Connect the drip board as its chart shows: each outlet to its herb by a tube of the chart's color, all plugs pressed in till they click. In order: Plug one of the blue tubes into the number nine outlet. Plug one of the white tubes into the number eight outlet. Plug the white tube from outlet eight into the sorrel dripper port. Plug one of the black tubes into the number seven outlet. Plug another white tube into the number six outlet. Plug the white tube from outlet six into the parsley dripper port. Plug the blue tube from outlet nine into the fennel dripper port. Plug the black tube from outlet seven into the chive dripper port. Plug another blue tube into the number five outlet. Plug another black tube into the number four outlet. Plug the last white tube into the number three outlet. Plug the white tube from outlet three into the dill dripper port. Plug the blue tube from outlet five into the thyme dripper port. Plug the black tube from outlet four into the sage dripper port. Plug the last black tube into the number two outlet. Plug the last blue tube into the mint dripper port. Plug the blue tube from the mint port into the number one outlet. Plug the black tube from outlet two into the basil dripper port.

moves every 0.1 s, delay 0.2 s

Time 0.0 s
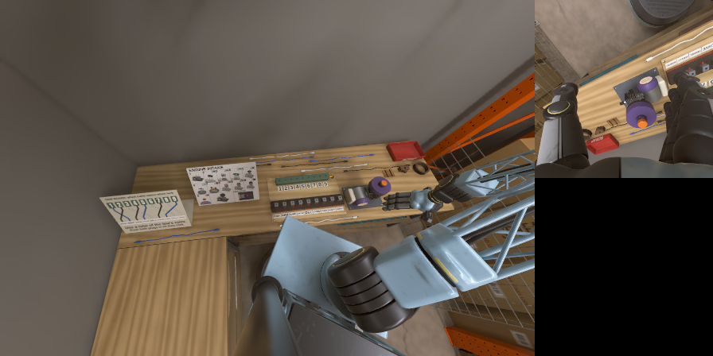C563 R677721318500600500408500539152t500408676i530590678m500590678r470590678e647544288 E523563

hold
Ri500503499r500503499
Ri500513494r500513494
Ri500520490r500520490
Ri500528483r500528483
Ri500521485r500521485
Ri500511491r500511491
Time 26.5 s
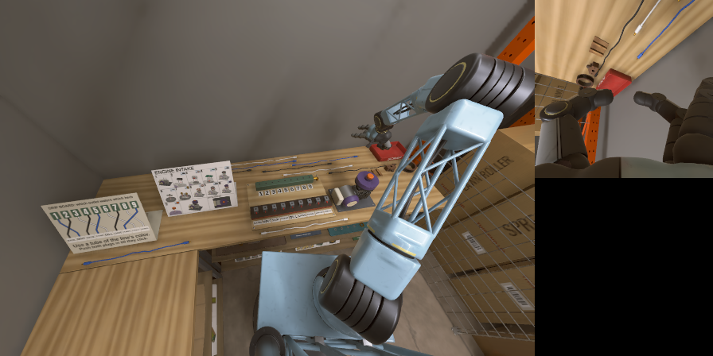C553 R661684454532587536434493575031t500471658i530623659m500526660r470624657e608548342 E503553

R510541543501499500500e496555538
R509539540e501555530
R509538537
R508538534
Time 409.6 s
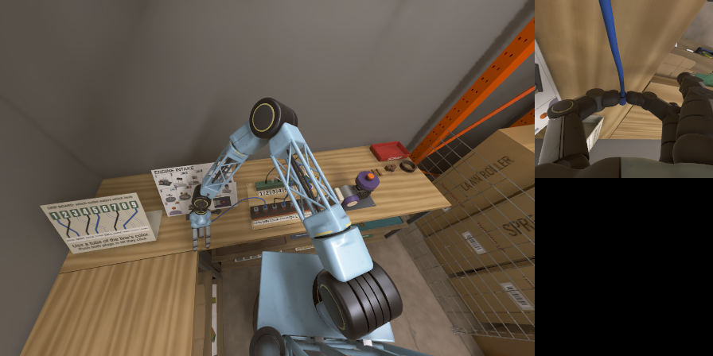C553 R412733339470593480540493409007t500482657i530596676m500512660r470595676e508584368 E503553

R526459509510496493500t500510495m500482489e511453479
R526461511514495490500t500512494m500480487e505454474
R527463512518494487500t500514492i500499500m500476484e495455466
R527467513520494484500e484457460
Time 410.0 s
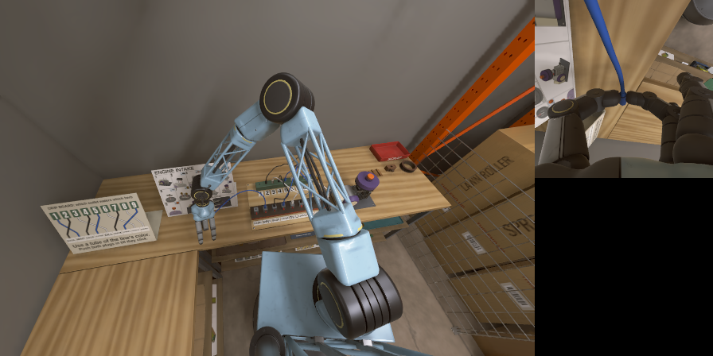C553 R423714343478597490544501410007t500483657i530595676m500512660r470595677e517565362 E503553

R526470514521493482500t500515492m500475484
R526473516521493481500
R526476517521493480500
R525480518520493479500
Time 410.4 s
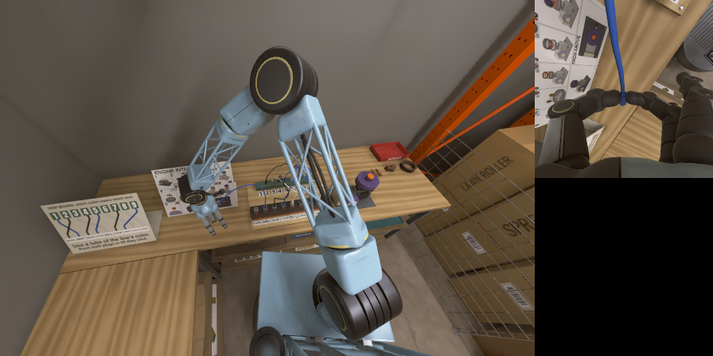C553 R435701350499598518555516418006t500483657i530594676m500512660r470595677e513547346 E503553

R525483519520494478500
R526486522519495478500
R527489524519495477500
R529493527519495476500
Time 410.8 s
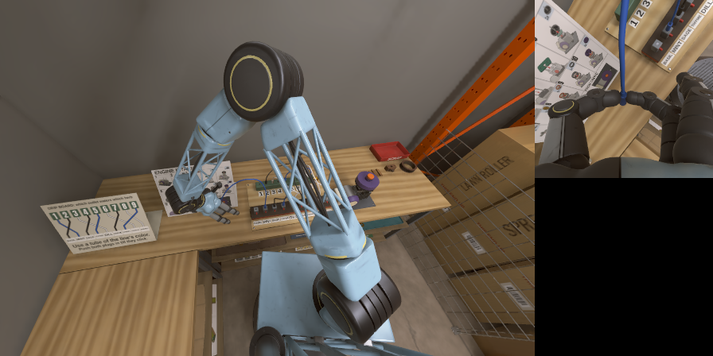C553 R447692359523585546568519430006t500483657i530594676m500512660r470595677e503541334 E503553

R529496529518496476500
R531500533517497477500
R533504538516498477500
R534509540513499481500
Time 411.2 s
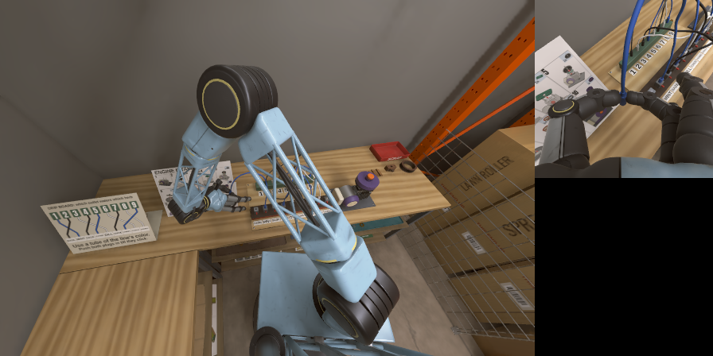C553 R460689372544560567578511439006t500483657i530594676m500512660r470595677e491546330 E503553

R533513541510499485500
R532516542506499491500
R530520542503500496500
R528524541
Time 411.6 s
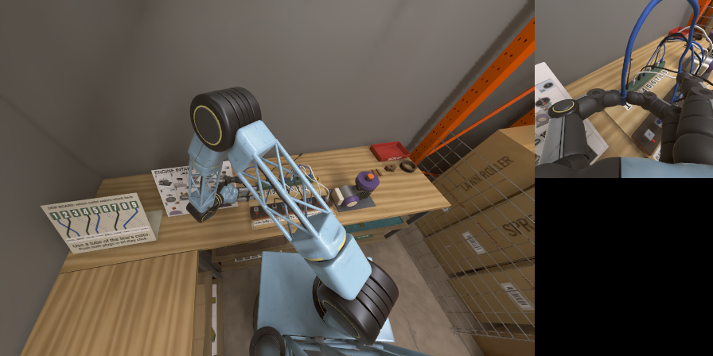C553 R474692389555535576581500441006t500483657i530594676m500512660r470595677e482559335 E503553

R526528539
R522535534501499500500
R517542529
R512544522500499500500
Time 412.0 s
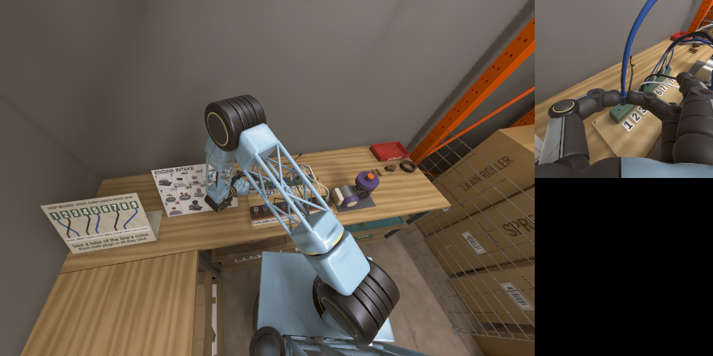C553 R486703406556533576581500441006t500483657i530594676m500512660r470595677e484569345 E503553

R508542516
R506534511
R504525508
R502513504
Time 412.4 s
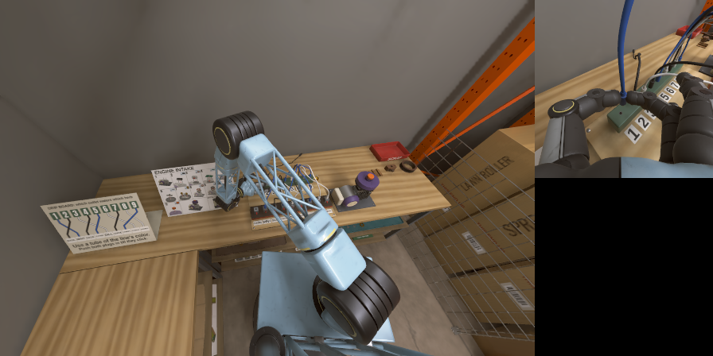C553 R491721415556532576581500441006t500483657i530594676m500512660r470595677e483585353 E503553

R501505501t500514492m500476485r500499500
Rt500513493i500499500m500478486
Rt500509495i500497501m500483490r500497501
Rt500507497m500488494
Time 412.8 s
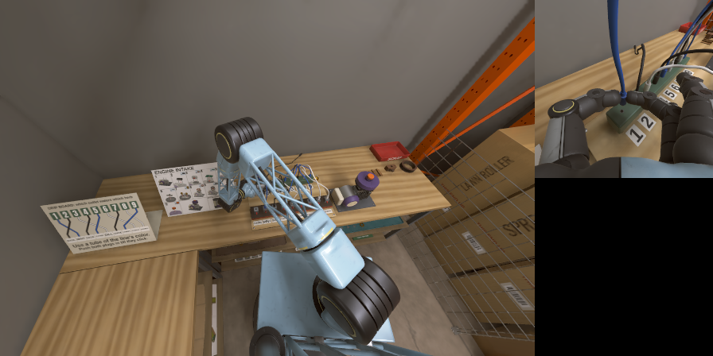C553 R491726417555533577581500441006t500483657i530594676m500512660r470594677e482591355 E503553

Ri500499500r500499500
Ri500501500r500501500
R500500500
R500504500497500502500
